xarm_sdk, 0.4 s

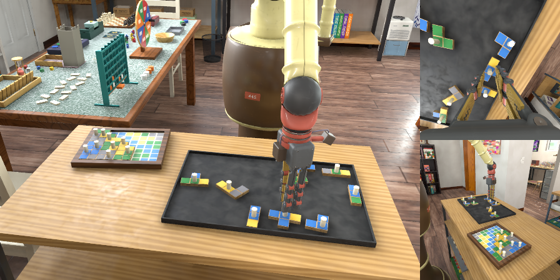R 696 273 70, 0 0 -100, 77 64 0, 28. Camera 1436 408 668, -78 -37 -51, -43 90 0
arm.set_servo_cartesian([695.5, 273.2, 69.8, -180.0, -0.3, 129.8])
arm.set_gripper_position(182)

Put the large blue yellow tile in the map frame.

arm.set_servo_cartesian([695.2, 271.1, 69.7, -179.9, -0.3, 129.7])
